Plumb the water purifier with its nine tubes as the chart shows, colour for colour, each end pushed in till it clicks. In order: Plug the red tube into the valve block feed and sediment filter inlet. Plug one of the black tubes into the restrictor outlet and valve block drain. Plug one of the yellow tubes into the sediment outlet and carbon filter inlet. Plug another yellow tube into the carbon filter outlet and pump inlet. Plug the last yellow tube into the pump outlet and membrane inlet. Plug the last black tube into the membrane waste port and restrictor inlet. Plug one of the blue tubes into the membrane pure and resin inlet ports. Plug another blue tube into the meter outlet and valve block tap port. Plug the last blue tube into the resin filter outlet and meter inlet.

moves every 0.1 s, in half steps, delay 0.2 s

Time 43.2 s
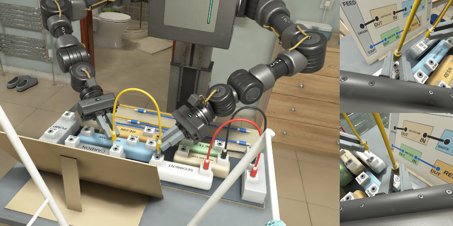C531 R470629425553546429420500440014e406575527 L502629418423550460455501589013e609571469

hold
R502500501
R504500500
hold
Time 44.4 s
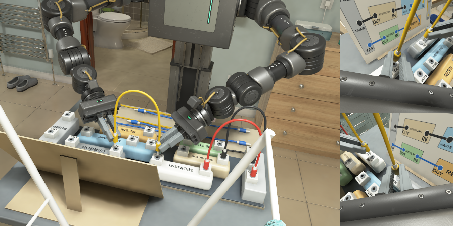C531 R471632425553546429420500440014e407576527 L501632419423550461455500589013e609573469

R502508501 L502506501
R499508502 L502506501
R500508500 L500508500
hold
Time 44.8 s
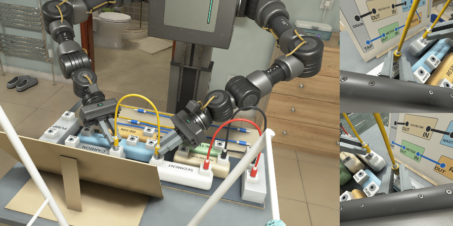C531 R472634425553545429420500440014e407578527 L501634419422549461455500589013e609575469

hold
hold
R500508500 L499516502501502498500
R500512500502500501500 L497526501
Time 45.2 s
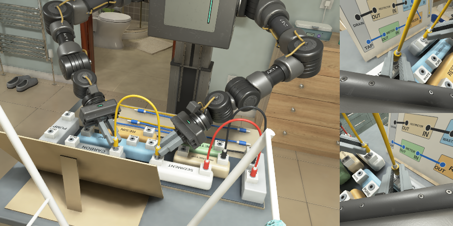C531 R472635425553545428420500440014e407579527 L501635419422549460455500589013e609576469

R502516501 L497530501503500497500
R502518501 L498528499
R500522500 L498532499504502495500
R503522499504498502500 L498534499
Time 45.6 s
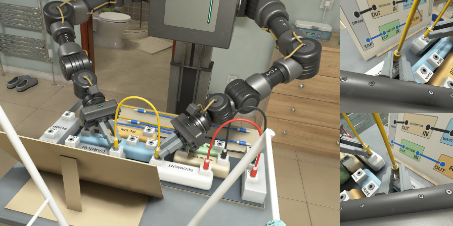C531 R472635425553545428419500441014e407580527 L501637419422549460455500589013e608577470

R503524499506498502500
R503528499 L497526501
R501532498
R501536498507498503500 L497524501504500495500
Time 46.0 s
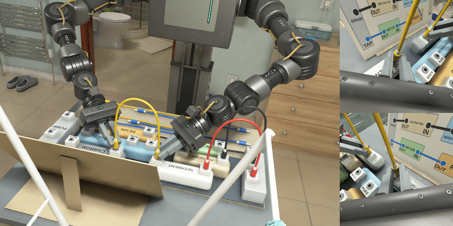C531 R472637425553545428420499440014e408580526 L501638419422549461455500589013e607578470

L497518501
R500526500507500503500 L497512501503500497500
L499508502
R500524500 L499504502
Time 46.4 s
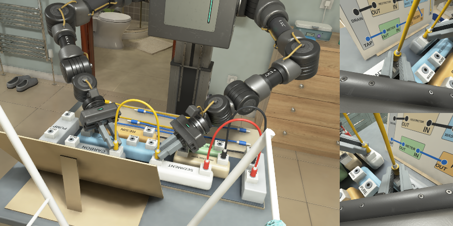C531 R472638425553545428420499440014e409581526 L501638419422549460455500589013e607578470

R500518500506500502500 L499504502503502499500
R500512500504500502500
R500508500
R500506500
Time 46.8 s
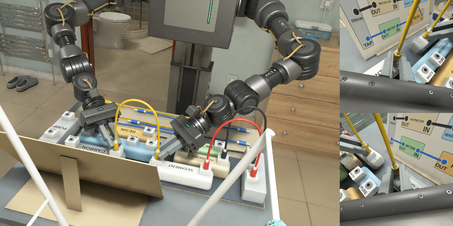C531 R472638425553546429420500440014e408581526 L501638419423550461455500589013e608578470

R500504500502500501500
hold
hold
R500500500 L499502502
R500498500501500498510 L499498502500500500510
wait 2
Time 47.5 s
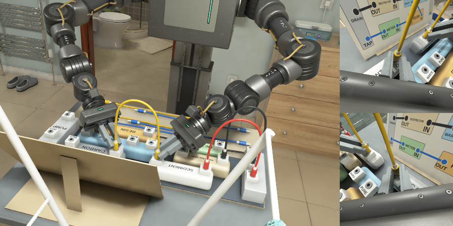C531 R472638425553546429420500440014e408581526 L501638419422550461455500589013e608578470

hold
hold
hold
hold
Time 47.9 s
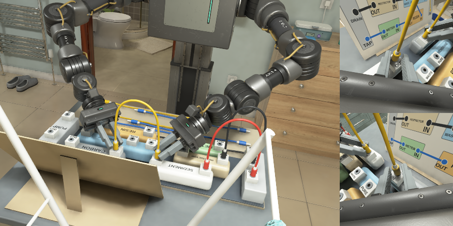C531 R472638425553546429420501440024e408581526 L501638419422550461455500589023e608578470

hold
R499498502
hold
R497500501
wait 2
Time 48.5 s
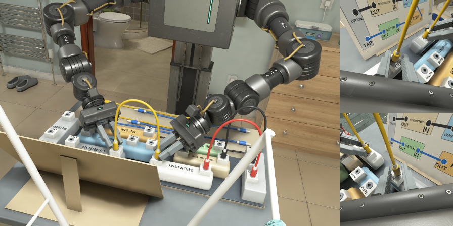C531 R472637425553546429420501440024e408580527 L501638419422550461455500589023e608578470

R489482517501498503500 L518482509501502498497
R476466538505496504500 L536464523502504494495
R469462565511492509500 L547460545506506485500e548436500
R468470590519488516500 L548470569511512479500e537430500
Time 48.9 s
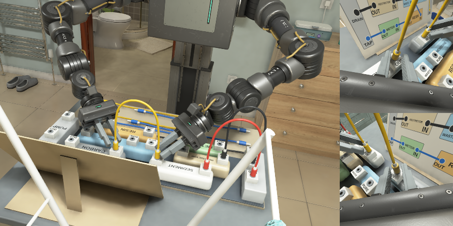C531 R470635427553547430420500440024e406579528 L504636420423551462455500590022e610577470

R466480600524486521500 L543480580513514473500
R470492600528484522500 L537492584515514469500
R472500601529484525500 L536498586514516467500
R472498601526484526500 L537496584512516466500
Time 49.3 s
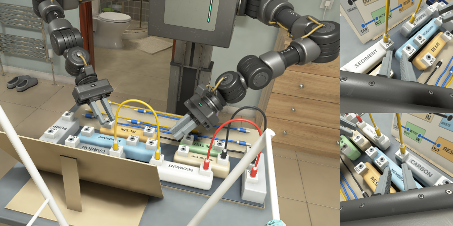C531 R463630446552562442425500433024e396566536 L513630435429565472463500593018e618563470

R472496601526484526500 L538496587512516466500e483434500
R473496603526484526500e493440517 L537496589512516466500
R471496603524482527500 L536496586510516465500
R472496601523482529500 L537494584508516464500
